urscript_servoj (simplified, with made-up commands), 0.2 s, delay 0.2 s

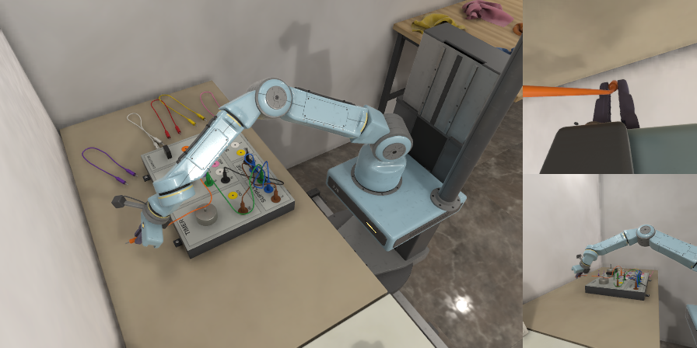R joints 26 59 45 68 -86 46 -137, 817 -87 78, 60 -16 -78, 26 97 1, 11. Torso joints 428. Base. Camera 795 552 918, -32 -59 -74, -87 49 -2
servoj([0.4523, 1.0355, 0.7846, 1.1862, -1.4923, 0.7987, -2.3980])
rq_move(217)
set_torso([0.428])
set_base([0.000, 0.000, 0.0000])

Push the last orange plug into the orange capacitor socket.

servoj([0.3548, 0.9957, 0.7384, 0.9141, -1.3257, 1.2422, -2.6270])
rq_move(255)
